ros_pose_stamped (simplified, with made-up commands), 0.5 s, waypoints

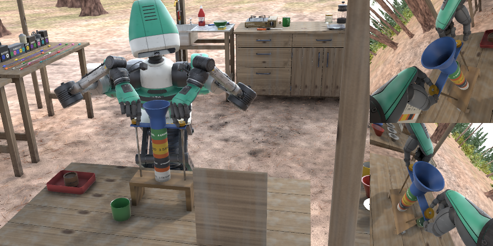R 558 -23 344, 0 0 -100, 86 51 0, 23, tips 14 20 124, 15 73 125, 7 43 73, -10 41 65, -21 39 59. L 593 153 343, 0 0 -100, -72 69 0, 11, tips 16 -29 124, 15 -66 125, 7 -45 63, -10 -43 56, -22 -42 50. Base. Camera 2027 298 921, -92 -9 -37, -7 100 -6
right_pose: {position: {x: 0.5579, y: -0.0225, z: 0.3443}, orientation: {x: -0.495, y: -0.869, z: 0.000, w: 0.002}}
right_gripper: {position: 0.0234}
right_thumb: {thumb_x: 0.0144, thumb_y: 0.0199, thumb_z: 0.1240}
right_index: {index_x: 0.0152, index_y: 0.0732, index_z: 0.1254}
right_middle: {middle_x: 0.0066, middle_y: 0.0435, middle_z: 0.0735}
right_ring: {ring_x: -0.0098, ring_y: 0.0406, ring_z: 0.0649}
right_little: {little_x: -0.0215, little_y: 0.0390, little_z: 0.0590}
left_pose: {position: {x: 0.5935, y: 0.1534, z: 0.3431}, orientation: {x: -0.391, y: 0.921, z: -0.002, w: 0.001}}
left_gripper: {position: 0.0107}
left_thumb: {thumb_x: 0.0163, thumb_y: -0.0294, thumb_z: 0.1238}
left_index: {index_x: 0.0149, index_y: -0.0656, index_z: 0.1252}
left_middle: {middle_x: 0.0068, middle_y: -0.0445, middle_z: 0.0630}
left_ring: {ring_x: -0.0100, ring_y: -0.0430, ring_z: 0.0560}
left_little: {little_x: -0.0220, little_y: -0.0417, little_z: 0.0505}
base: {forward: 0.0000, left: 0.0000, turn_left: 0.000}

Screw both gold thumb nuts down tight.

right_pose: {position: {x: 0.5579, y: -0.0222, z: 0.3443}, orientation: {x: -0.496, y: -0.869, z: 0.000, w: 0.002}}
right_gripper: {position: 0.0152}
right_thumb: {thumb_x: 0.0150, thumb_y: 0.0255, thumb_z: 0.1240}
right_index: {index_x: 0.0152, index_y: 0.0705, index_z: 0.1247}
right_middle: {middle_x: 0.0066, middle_y: 0.0435, middle_z: 0.0737}
right_ring: {ring_x: -0.0098, ring_y: 0.0407, ring_z: 0.0655}
right_little: {little_x: -0.0212, little_y: 0.0388, little_z: 0.0594}
left_pose: {position: {x: 0.5936, y: 0.1538, z: 0.3436}, orientation: {x: -0.387, y: 0.922, z: -0.002, w: 0.001}}
left_gripper: {position: 0.0000}
left_thumb: {thumb_x: 0.0095, thumb_y: -0.0576, thumb_z: 0.1119}
left_index: {index_x: 0.0208, index_y: -0.0340, index_z: 0.1116}
left_middle: {middle_x: 0.0068, middle_y: -0.0446, middle_z: 0.0630}
left_ring: {ring_x: -0.0101, ring_y: -0.0428, ring_z: 0.0559}
left_little: {little_x: -0.0214, little_y: -0.0414, little_z: 0.0507}
base: {forward: 0.0000, left: -0.0001, turn_left: 0.000}
